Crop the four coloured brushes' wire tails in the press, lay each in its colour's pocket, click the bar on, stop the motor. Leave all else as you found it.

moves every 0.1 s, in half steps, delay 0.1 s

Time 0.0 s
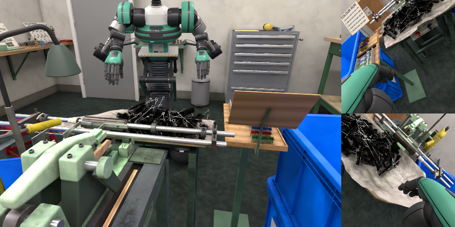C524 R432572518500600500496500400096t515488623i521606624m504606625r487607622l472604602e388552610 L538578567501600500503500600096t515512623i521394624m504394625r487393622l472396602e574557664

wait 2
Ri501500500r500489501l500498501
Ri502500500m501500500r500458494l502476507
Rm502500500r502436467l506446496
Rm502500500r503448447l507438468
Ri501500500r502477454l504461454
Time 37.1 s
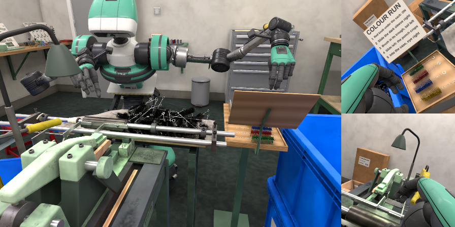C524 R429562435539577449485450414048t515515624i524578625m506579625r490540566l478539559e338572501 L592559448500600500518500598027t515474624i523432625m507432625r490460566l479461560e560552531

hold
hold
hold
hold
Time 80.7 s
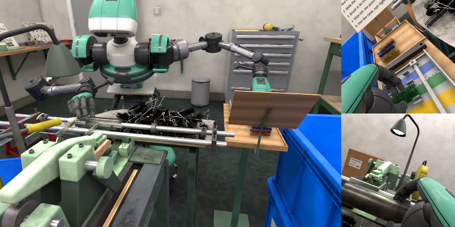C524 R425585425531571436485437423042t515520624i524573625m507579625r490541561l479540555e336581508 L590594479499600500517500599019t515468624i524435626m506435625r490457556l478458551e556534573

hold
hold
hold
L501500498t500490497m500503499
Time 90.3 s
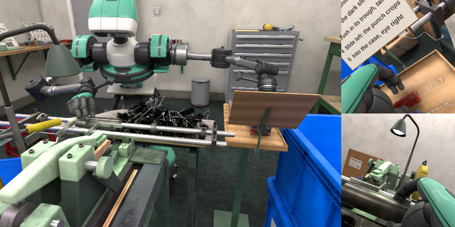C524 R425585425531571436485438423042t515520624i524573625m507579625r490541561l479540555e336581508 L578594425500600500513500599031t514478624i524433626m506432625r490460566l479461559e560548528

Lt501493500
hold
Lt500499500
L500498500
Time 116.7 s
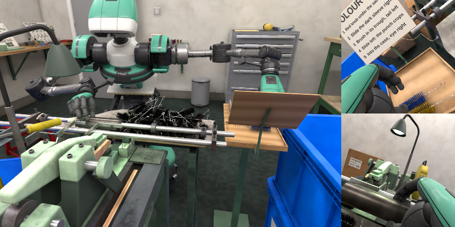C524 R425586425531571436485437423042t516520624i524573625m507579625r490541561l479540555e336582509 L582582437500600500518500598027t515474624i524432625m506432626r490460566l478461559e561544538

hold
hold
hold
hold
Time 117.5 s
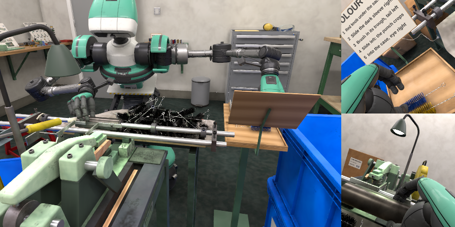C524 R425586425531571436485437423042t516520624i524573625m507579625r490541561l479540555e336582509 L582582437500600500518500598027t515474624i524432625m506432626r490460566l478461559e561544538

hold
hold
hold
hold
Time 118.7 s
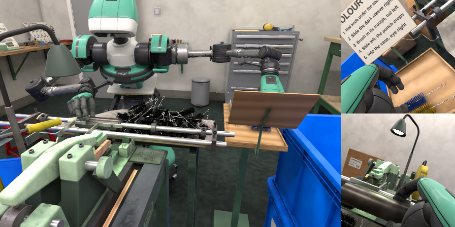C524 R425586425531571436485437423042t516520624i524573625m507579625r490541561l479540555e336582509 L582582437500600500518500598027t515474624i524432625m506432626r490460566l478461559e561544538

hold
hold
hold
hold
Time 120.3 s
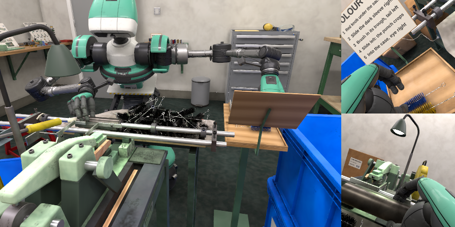C524 R425586425531571436485437423042t516520624i524573625m507579625r490541561l479540555e336582509 L582582437500600500518500598027t515474624i524432625m506432626r490460566l478461559e561544538

hold
hold
hold
hold
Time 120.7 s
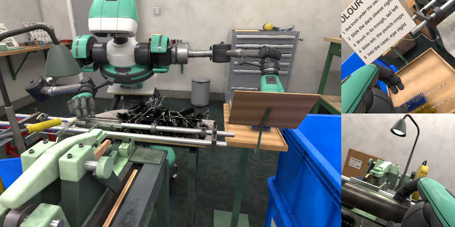C524 R425586425531571436485437423042t516520624i524573625m507579625r490541561l479540555e336582509 L582582437500600500518500598027t515474624i524432625m506432626r490460566l478461559e561544538

hold
hold
hold
hold
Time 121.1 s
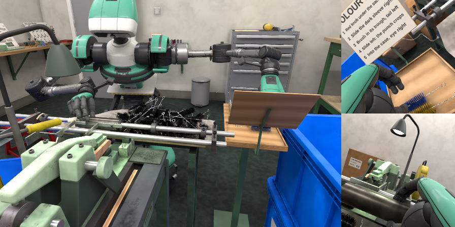C524 R425586425531571436485437423042t516520624i524573625m507579625r490541561l479540555e336582509 L582582437500600500518500598027t515474624i524432625m506432626r490460566l478461559e561544538

hold
hold
hold
hold
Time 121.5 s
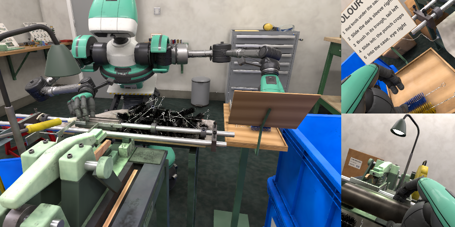C524 R425586425531571436485437423042t516520624i524573625m507579625r490541561l479540555e336582509 L582582437500600500518500598027t515474624i524432625m506432626r490460566l478461559e561544538

hold
hold
hold
hold
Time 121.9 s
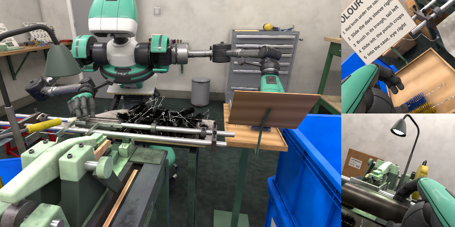C524 R425586425531571436485437423042t516520624i524573625m507579625r490541561l479540555e336582509 L582582437500600500518500598027t515474624i524432625m506432626r490460566l478461559e561544538

hold
hold
hold
L500518493
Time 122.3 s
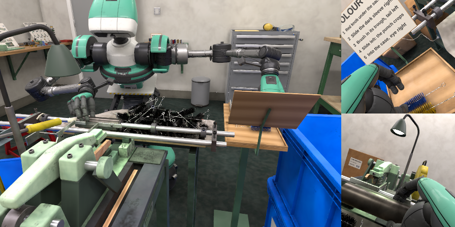C524 R425586425531571436485437423042t516520624i524573625m507579625r490541561l479540555e336582509 L582582437500600500518500598027t515474624i524432625m506432626r490460566l478461559e561544538

L498536487
L497544489
L500542493
L499536497
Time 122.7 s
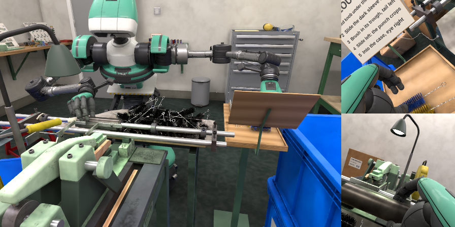C524 R425586425531571436485437423042t516520624i524573625m507579625r490541561l479540555e336582509 L582588435500600500518500598027t515474624i524432625m506432626r490460566l478461559e561544537

L498530499
L498522499
L499522497
L499520497
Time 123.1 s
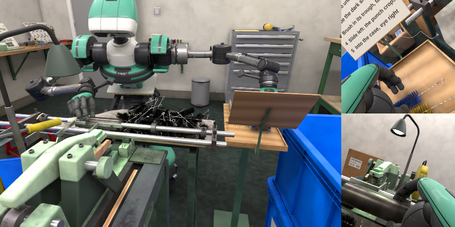C524 R425586425531571436485437423042t516520624i524574625m507580625r490541561l479540555e336582509 L582594435500600500517500598029t515476624i524432625m506432626r490460566l478461559e561545536

hold
L499504497
hold
hold
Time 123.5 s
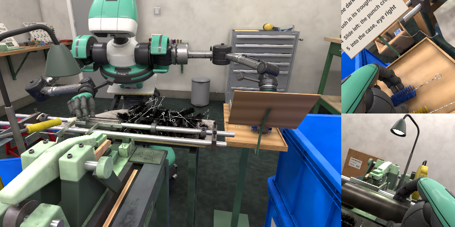C524 R425586425531571436485437423042t516520624i524574625m507580625r490541561l479540555e336582509 L582596434500600500518500598027t515474624i524432625m506432626r490460566l478461559e561545536

hold
hold
hold
hold
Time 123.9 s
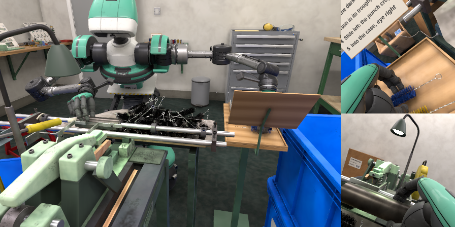C524 R425586425531571436485437423042t516520624i524574625m507580625r490541561l479540555e336582509 L582596434500600500518500598027t515474624i524432625m506432626r490460566l478461559e561545536

hold
Li500501500m500502500
Lt500495500i500505500m500506500
hold
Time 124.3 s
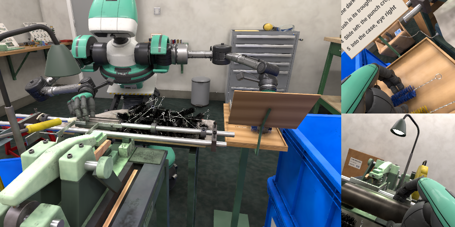C524 R425586425531571436485437423042t516520624i524574625m507580625r490541561l479540555e336582509 L582596434500600500518500598027t515474624i524432625m506432626r490460566l478461559e561545536

Li500505500m500506500
Lt500501500m500501499
Lt500495498m500503498
Lt501490498i499503499m500504498r500500497l500500498
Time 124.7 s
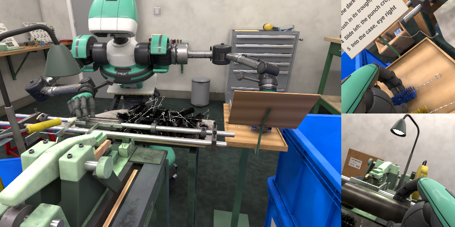C524 R425586425531571436485437423042t516520624i524574625m507580625r490541561l479540555e336582509 L582596434500600500518500598021t515473625i524437626m506436626r490460566l478461559e561545536

Lt501486496i499504498m500506498l501500497
Lt501487497i499505498r500500497
L500484500i499506498m500507498r500500497l501499498
L498460499r500500497l501500498
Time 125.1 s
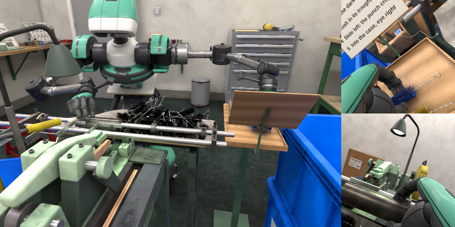C524 R425586425531571436485437423042t516520624i524574625m507580625r490541561l479540555e336582509 L582596434500600500518500598019t515471624i524437625m507436626r490460563l479460557e561545536

L492442498l500500498
L480434498r500500497l500500498
L456432495
L431432491r500499497l500499498
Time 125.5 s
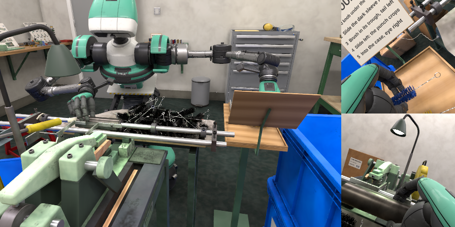C524 R425586425531571436485437423042t516520624i524574625m507580625r490541561l479540555e336582509 L580586434500600500518500598019t515471624i523437625m507437626r490460560l479460554e561544537

L414434488502502501500
L408434490
L408436490500502500500r499499499l500499498
L408436490
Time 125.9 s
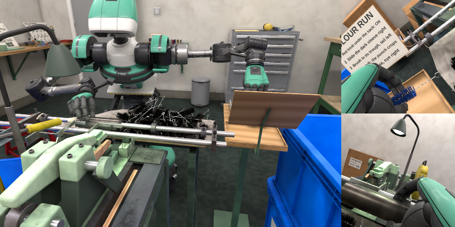C524 R425586425531571436485437423042t516520624i524574625m507580625r490541561l479540555e336582509 L564571432500600500518500598019t515471624i523437625m507437626r490459558l479459552e561543536

L402450486499502497500
L396470480500500493500m499507497r500499499
L392486475499500490500e491502453
L390494474499502490500e486500450
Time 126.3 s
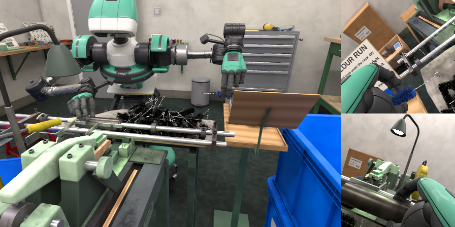C524 R425586425531571436485437423042t516520624i524574625m507580625r490541561l479540555e336582509 L543561429503600499519500598019t515471624i523437625m507437626r490458557l478458551e560544529

L389496476497502489500
L388502473497500489500
L388500473497500489500
L390500474497500489500
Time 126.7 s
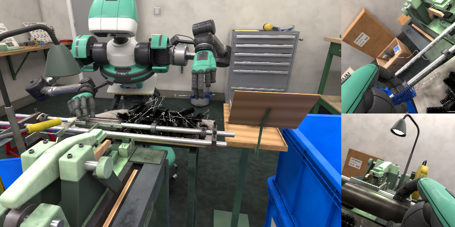C524 R425586425531571436485437423042t516520624i524574625m507580625r490541561l479540555e336582509 L517560423512599498519500598019t515471624i523437625m506437626r490458556l478458551e554545513

L390500474497500489500
L388500473497500489500e442492421
L388498473497500489500e437488425
L390498474497500489500e427488426
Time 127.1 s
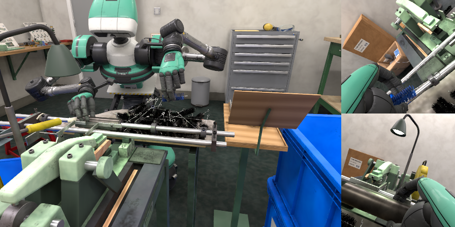C524 R425586425531571436485437423042t516520624i524574625m507580625r490541561l479540555e336582509 L497560418519598496519500598019t515471624i523437625m506437625r490458556l478458551e546545500

L390500474497502489500e422490432
L390500474497502489500e414486437
L392502466497500489500e408486443
L397508455497500489500e401486448
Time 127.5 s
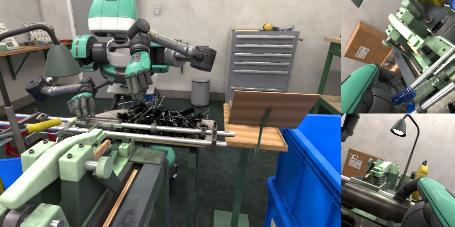C524 R425586425531571436485437423042t516520624i524574625m507580625r490541561l479540555e336582509 L470559411528596495519499598019t515471624i523437625m506437625r490458556l478458551e524541482

L407516442496500491500
L415520431496500491500
L420522424496500491500
L421522422496502491500
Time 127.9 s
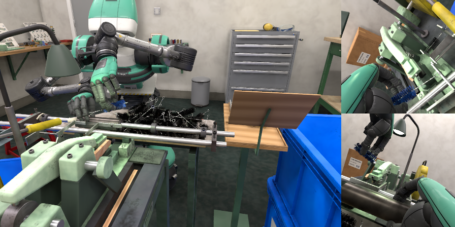C524 R425586425531571436485437423042t516520624i524574625m507579625r490541561l479540555e336582508 L453562400534594495519499598019t515471624i523437625m506437625r490458556l478458551e507540476

L433520432495502492500t499488497i500505499m500506498r500499499
L451514450496502495500
L474508470
L489504487
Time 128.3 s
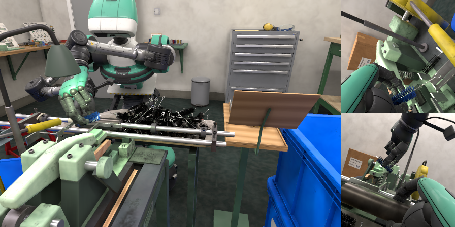C524 R425586425531571436485437423042t516520624i524574625m507579625r490541561l479540555e336582508 L439566386539592493519499598019t515471624i524437625m507437626r490457556l478458551e480538474

L501502494497500501500
hold
L501502498498500499500
hold
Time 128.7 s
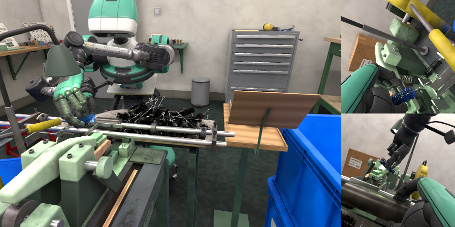C524 R425586425531571436485437423042t516520624i524574625m507579625r490541561l479540555e336582509 L438566385539592492519500598019t514471624i524437625m507437626r490457556l478458551e480538474

hold
hold
hold
Lt501488497
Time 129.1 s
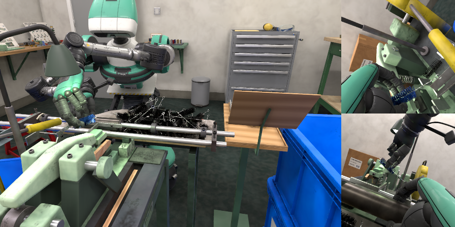C524 R425586425531571436485437423042t516520624i524574625m507579625r490541561l479540555e336582509 L438566385540591492519500598019t514471624i524437625m507437626r490457556l478458551e480538474

hold
hold
hold
hold
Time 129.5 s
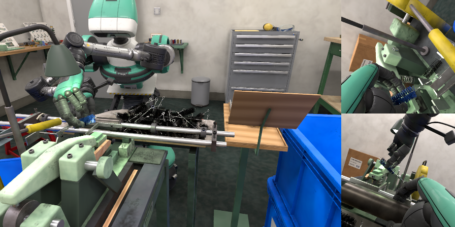C524 R425586425531571436485437423042t516520624i524574625m507579625r490541561l479540555e336582509 L438566385540591492519500598019t515471624i524437625m507437626r490457556l478458551e480538474

L486512501502498504500
L470524503502496508500
L457536505503496511500
L457540505502494515500
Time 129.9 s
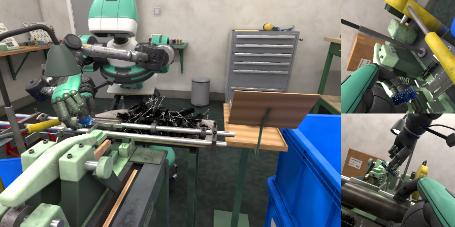C524 R425586425531571436485437423042t516520624i524574625m507580625r490541561l479540555e336582509 L434570385536593494518500598019t515471624i524437625m507437626r490457556l478458551e476540474

L467540504504496521500
L485538502504498528500e527520493
L497536501505500531500
L503532499505500531500t502488497
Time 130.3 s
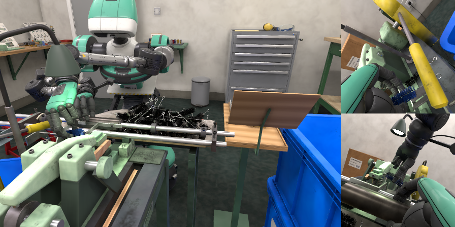C524 R425586425531571436485437423042t516520624i524574625m507579625r490541561l479540555e336582509 L428577386523597496515500599019t515471624i524437625m507437626r490457556l478458551e477543474

L503530499505500526500
L503526499505500519500
L503522499503500514500
L503522499501500510500
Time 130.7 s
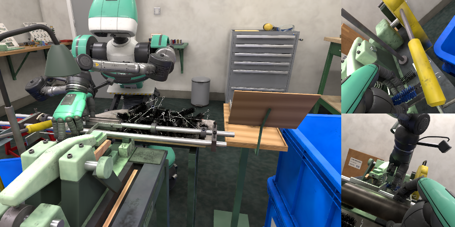C524 R425586425531571436485437423042t516520624i524574625m507580625r490541561l479540555e336582509 L428584386504600500515500599019t516471624i524437626m507437626r490457556l478458551e486550473

hold
L500506500
hold
hold
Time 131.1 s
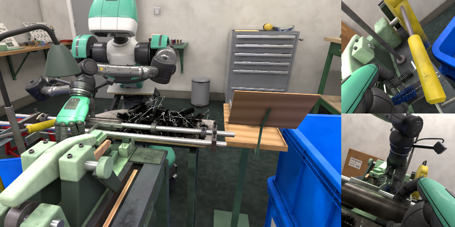C524 R425586425531571436485437423042t516520624i524574625m507580625r490541561l479540555e336582509 L428586386500600499515501599019t516471624i524437626m507437625r490457556l478458551e488551473

hold
hold
hold
L500502500500500500500
